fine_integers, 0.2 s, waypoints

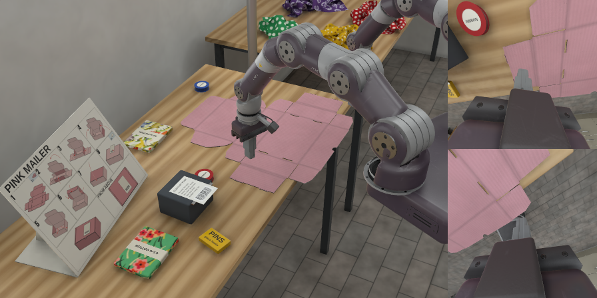R 545 -228 85, 0 1 -100, 0 -100 -1, 0. L 545 212 86, 0 1 -100, 0 -100 -1, 0. Base. Camera -485 1003 1076, 66 -45 -60, -59 -81 -5
54484,-22762,8494,-31352,28,-18,0,54535,21239,8563,-31363,-34,-31,0,0,0,0

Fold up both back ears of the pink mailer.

54583,-22858,8406,-31426,-2,17,0,54639,21144,8524,-31425,0,15,0,7781,-9130,1688
